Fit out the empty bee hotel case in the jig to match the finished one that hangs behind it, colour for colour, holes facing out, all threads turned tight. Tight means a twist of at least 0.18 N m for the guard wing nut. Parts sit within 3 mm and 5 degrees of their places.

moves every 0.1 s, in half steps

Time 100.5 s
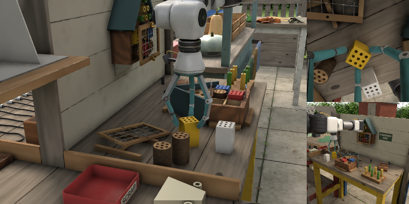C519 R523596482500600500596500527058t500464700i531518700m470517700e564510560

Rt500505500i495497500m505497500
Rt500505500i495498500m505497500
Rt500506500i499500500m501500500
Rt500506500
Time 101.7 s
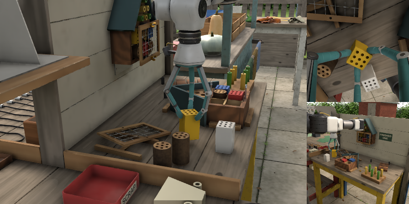C519 R523588482500600500596500527043t500477698i527514699m474513699e564508560

R514374513500488500500i476490493m524490493
R527376536500476500500
R549404569500456500500
R568442598500438500500
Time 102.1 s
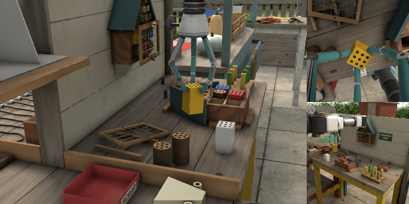C519 R526572486500600500593501537043t500477698i527514699m474513699e567499566

R580472618501424498500i475490493m525491493
R587488627501418498500
R589496628503416499500e595496620
R588500626503418499500i476491493m525492493
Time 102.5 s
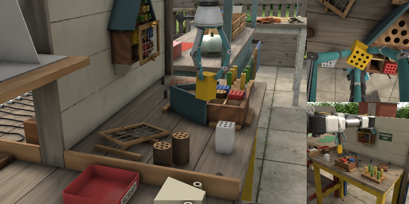C519 R540569508499600500566501576043t500477698i527515699m474514699e579498585

R579512610501426498500
R567526591501438498500
R544538560501460498500
R524542532500478500500i475492493
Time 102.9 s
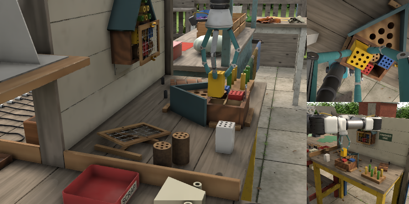C519 R550573522500600500539500592043t500477698i527515699m474514699e593499599

R511530510
hold
hold
hold
Rt500510498i475492493m525493493
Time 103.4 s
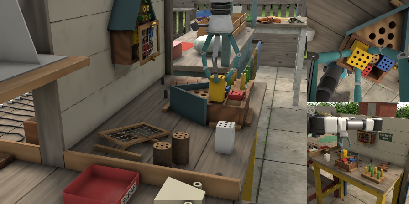C519 R551576523500600500537501593043t500478698i527515699m474514699e595501600

hold
R502498496503500499500
R499500493506500496500
R497502487512498495500
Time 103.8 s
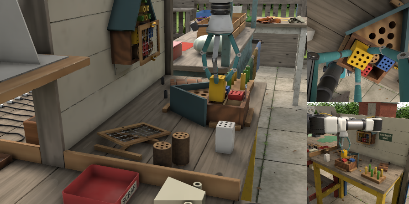C519 R551577523500600500537499593043t500478698i527516699m474515699e594501599

R497506487
R498508490t500508498i474492493m526493493
R502512496503500499500
R503512499
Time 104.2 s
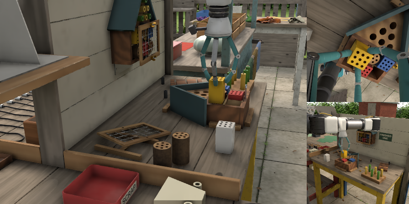C519 R550578522502600505536495593043t500478698i527516699m474515699e590501596

R503514499
R502512496
R504514497
R504512497
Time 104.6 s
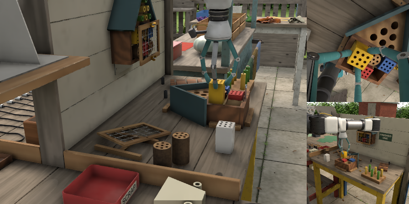C519 R550581522502600505536495593043t500478698i527516699m474515699e590502596

R503514499t500507498i473493492
R503514499
R503514499
R503512499
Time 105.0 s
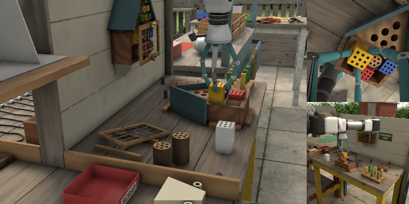C519 R550583522503600505536495593043t500478698i527516699m474515700e590503596

R502512496m527493492
R502512496
R502514496t500506498m527494492
R503514499
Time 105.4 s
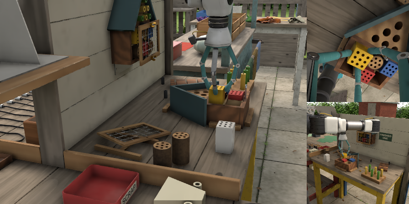C519 R550586522503600505536495593043t500478698i527516699m474515699e590504596

R503512499t500506499i473493492
R503512499
R503512499
R502512496
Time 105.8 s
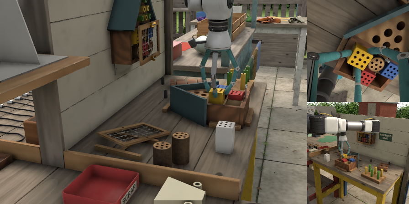C519 R550588522502600505536495593043t500478698i527516699m474515699e590505596

R502512496
R502512496
R503514499e504500502
R503514499
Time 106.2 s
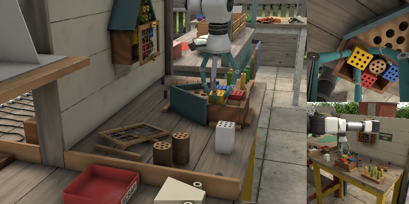C519 R550590522503600505536495593043t500478698i527516699m474515699e590506596

R503514499
R503514499
R503514499
R503512499
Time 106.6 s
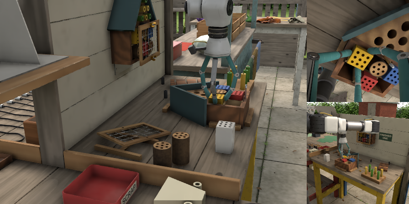C519 R550593522503600505536495593043t500478698i527517699m474516699e590506596

R503496499
R501496498t500505499
hold
hold
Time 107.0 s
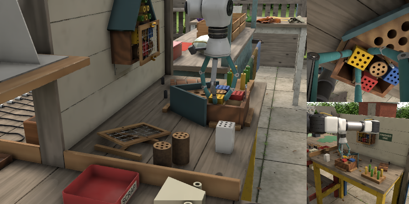C519 R550593522502600505536495593043t500478698i527517699m474516699e590506596

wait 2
Rt500505499i475491493m525491493
R504498497t500502499i488496497m513497497
Rt500500499i500501500m500501500
Rt500499500i501501500m499501500
Rt500498500i501501500m499501500
